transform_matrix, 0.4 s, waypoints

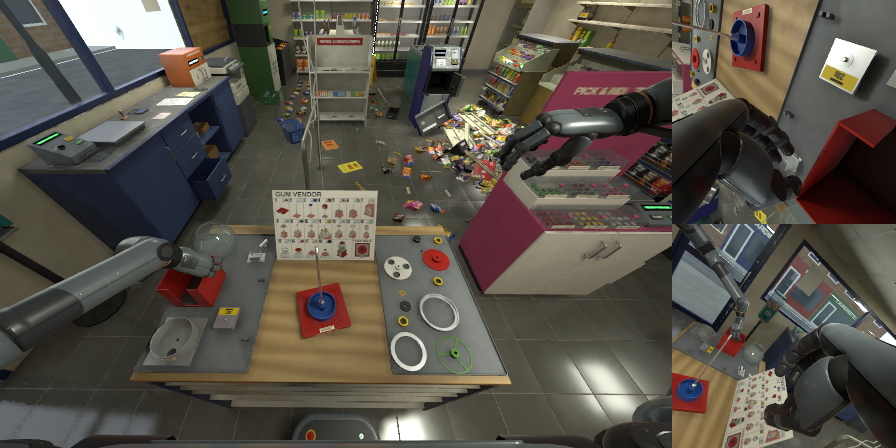R 517 -360 573, 9 39 -92, 18 90 40, 33, tips 17 22 124, 26 71 125, 6 71 125, -13 40 67. L 548 437 175, 56 27 -78, 9 92 38, 23, tips 17 -27 123, 25 -67 124, 6 -67 124, -14 -67 121. Base. Head 0 46. Camera 131 0 812, 70 0 -72, 0 -100 0
right matrix: -0.981 0.176 0.085 0.517 0.195 0.900 0.390 -0.360 -0.008 0.399 -0.917 0.573; gripper: 0.033; thumb: 0.017 0.022 0.124; index: 0.026 0.071 0.125; middle: 0.006 0.071 0.125; ring: -0.013 0.040 0.067
left matrix: -0.822 0.087 0.562 0.548 0.283 0.920 0.271 0.437 -0.494 0.382 -0.781 0.175; gripper: 0.023; thumb: 0.017 -0.027 0.123; index: 0.025 -0.067 0.124; middle: 0.006 -0.067 0.124; ring: -0.014 -0.067 0.121
base: 0.000 0.000 0.000
head: 0.000 0.802

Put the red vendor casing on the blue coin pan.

right matrix: -0.981 0.176 0.085 0.518 0.195 0.900 0.390 -0.360 -0.008 0.399 -0.917 0.573; index: 0.026 0.072 0.125
left matrix: -0.792 0.107 0.601 0.548 0.331 0.902 0.275 0.454 -0.513 0.417 -0.750 0.177; gripper: 0.024; index: 0.025 -0.067 0.125; middle: 0.006 -0.068 0.124; ring: -0.014 -0.068 0.121
